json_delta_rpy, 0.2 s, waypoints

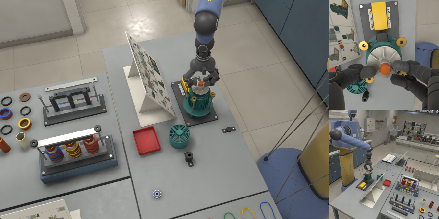R 632 -345 223, -3 0 -100, -99 16 3, 28, tips 0 -26 158, 15 24 160, -15 24 160. Base. Camera 1033 484 1357, -15 -54 -83, -96 27 0

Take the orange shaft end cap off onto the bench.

{"arm": {"position": {"x": -0.5, "y": -1.1, "z": -4.7}, "rotation": {"roll": 0.0, "pitch": -0.1, "yaw": -0.1}, "grip": 0.19, "thumb": {"thumb_x": 0.0, "thumb_y": -0.2, "thumb_z": 0.1}, "index": {"index_x": 0.0, "index_y": 0.3, "index_z": 0.1}, "middle": {"middle_x": 0.0, "middle_y": 0.2, "middle_z": 0.1}}, "base": {"forward": -0.6, "left": 0.3, "turn_left": 0.0}}
